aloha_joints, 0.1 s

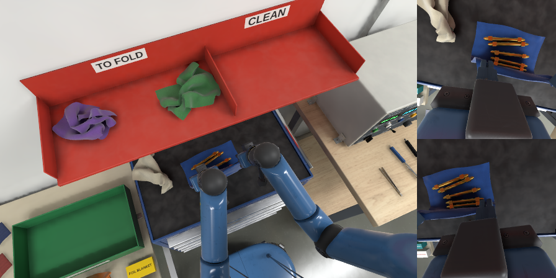R joints -20 8 113 -6 -98 13, 530 -79 120, 41 3 -91, 9 -100 0, 3. L joints -21 6 115 -11 -99 23, 514 95 118, 41 4 -91, 10 -100 0, 3. Torso joints 841. Base. Camera 238 157 991, 42 -14 -90, -37 -93 -2
[-0.362, 0.110, 2.008, -0.187, -1.733, 0.393, 0.03, -0.346, 0.148, 1.964, -0.109, -1.702, 0.223, 0.03, 0.841, 0.000, 0.000, 0.000]

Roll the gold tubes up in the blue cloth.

[-0.356, 0.121, 2.012, -0.189, -1.720, 0.388, 0.01, -0.340, 0.157, 1.970, -0.107, -1.693, 0.218, 0.00, 0.841, 0.000, 0.000, 0.000]
